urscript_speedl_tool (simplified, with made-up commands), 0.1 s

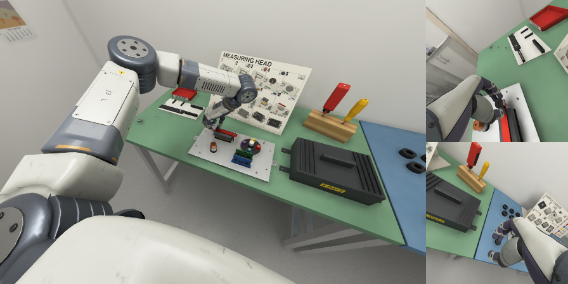R 554 319 62, 0 100 0, 57 0 82, 28, tips 15 26 125, 24 68 125, 7 68 125, -10 40 66, -21 40 59. L 5 435 474, 0 100 1, 99 0 -16, 20, tips 14 -28 125, 24 -63 125, 7 -63 126, -10 -41 66, -21 -40 59. Base. Head 23 49. Camera 506, 0 76 66, 100 0 0

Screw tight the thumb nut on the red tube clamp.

right: speedl(in_tool([0.000, 0.000, 0.000, 0.00, 0.00, 0.00]), a=5)
right: rq_move(182)
right: set_thumb([0.000, 0.000, 0.000])
right: set_index([0.000, 0.000, 0.000])
right: set_middle([0.000, 0.000, 0.000])
right: set_ring([0.000, 0.000, 0.000])
right: set_little([0.000, 0.000, 0.000])
left: speedl(in_tool([0.003, 0.000, 0.001, -0.04, 0.01, -0.03]), a=5)
left: rq_move(246)
left: set_thumb([0.008, -0.008, -0.019])
left: set_index([-0.009, -0.011, -0.009])
left: set_middle([0.001, -0.008, -0.017])
left: set_ring([0.000, 0.000, 0.000])
left: set_little([0.000, 0.000, 0.000])
set_base([0.000, 0.000, 0.00])
set_head([0.00, 0.00])
